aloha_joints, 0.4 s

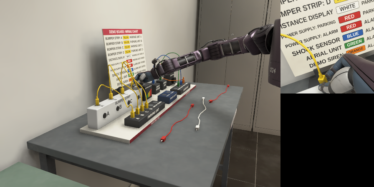R joints 50 73 -67 84 19 -23 138, 595 -446 124, 72 41 -56, 49 -87 0, 1, tips 13 29 106, 13 48 107, 6 38 53, -9 36 47, -18 35 43. Torso joints 671. Base. Camera 635 744 396, -6 -96 -26, -100 7 -1
[0.867, 1.275, -1.172, 1.463, 0.335, -0.402, 2.403, 0.02, 0.013, 0.029, 0.106, 0.013, 0.048, 0.107, 0.006, 0.038, 0.053, -0.009, 0.036, 0.047, -0.018, 0.035, 0.043, 0.671, 0.000, 0.000, 0.000]

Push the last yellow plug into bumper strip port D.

[0.843, 1.261, -1.158, 1.451, 0.302, -0.398, 2.427, 0.00, 0.017, 0.065, 0.086, 0.021, 0.011, 0.084, 0.006, 0.037, 0.054, -0.009, 0.036, 0.047, -0.018, 0.035, 0.043, 0.671, 0.000, 0.000, 0.000]
